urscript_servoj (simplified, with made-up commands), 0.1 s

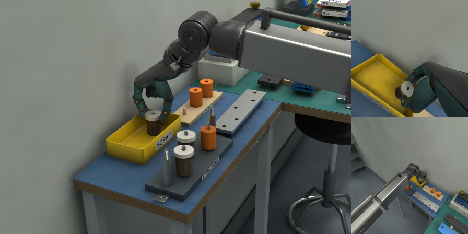R joints -20 98 187 -3 -61 4, 771 277 53, 0 0 -100, 96 28 0, 31, tips 15 23 122, 24 69 123, 6 69 123, -9 31 78, -18 32 69. Torso joints 465. Base. Camera -22 962 575, 65 -61 -45, -70 -71 -4
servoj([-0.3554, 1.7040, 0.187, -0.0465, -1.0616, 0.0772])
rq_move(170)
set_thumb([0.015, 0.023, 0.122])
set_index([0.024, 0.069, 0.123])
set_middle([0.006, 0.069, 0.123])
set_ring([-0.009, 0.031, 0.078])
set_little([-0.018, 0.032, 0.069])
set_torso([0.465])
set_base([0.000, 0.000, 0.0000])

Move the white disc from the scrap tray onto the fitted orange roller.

servoj([-0.3557, 1.7067, 0.187, -0.0467, -1.0642, 0.0774])
rq_move(218)
set_thumb([0.018, 0.052, 0.111])
set_index([0.022, 0.054, 0.120])
set_middle([0.006, 0.055, 0.118])
set_ring([-0.009, 0.031, 0.074])
set_little([-0.016, 0.031, 0.065])
